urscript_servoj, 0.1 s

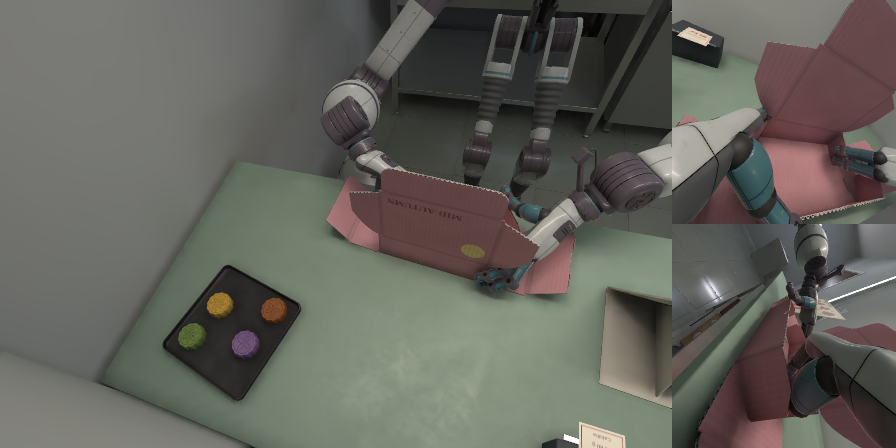R joints 55 34 -8 103 72 -72 -74, 788 -252 913, 59 9 -80, 9 98 18, 0, tips 21 54 150, 30 71 154, 6 69 154. L joints 104 41 -88 100 74 -29 82, 774 -58 929, -18 -81 -55, -97 7 21, 119, tips 23 45 130, 30 -158 131, 5 -159 132. Torso joints 413. Base. Camera 1261 -119 1654, -49 -29 -82, -32 94 -14
servoj([0.9626, 0.5936, -0.1339, 1.8022, 1.2534, -1.2595, -1.2831]) # right
rq_move(255) # right
set_thumb([0.021, 0.054, 0.150]) # right
set_index([0.030, 0.071, 0.154]) # right
set_middle([0.006, 0.069, 0.154]) # right
servoj([1.8093, 0.7226, -1.5381, 1.7481, 1.2946, -0.4994, 1.4321]) # left
rq_move(0) # left
set_thumb([0.023, 0.045, 0.130]) # left
set_index([0.030, -0.158, 0.131]) # left
set_middle([0.005, -0.159, 0.132]) # left
set_torso([0.413])
set_base([0.000, 0.000, 0.0000])

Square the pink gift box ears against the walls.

servoj([0.9688, 0.5913, -0.1428, 1.7940, 1.2549, -1.2653, -1.2851]) # right
set_thumb([0.025, 0.071, 0.143]) # right
set_index([0.029, 0.055, 0.148]) # right
set_middle([0.006, 0.063, 0.151]) # right
servoj([1.8134, 0.7114, -1.5447, 1.7398, 1.3168, -0.5010, 1.3961]) # left
set_thumb([0.021, 0.043, 0.131]) # left
set_index([0.033, -0.158, 0.132]) # left
set_middle([0.004, -0.157, 0.134]) # left
set_base([0.000, 0.000, 0.0002])
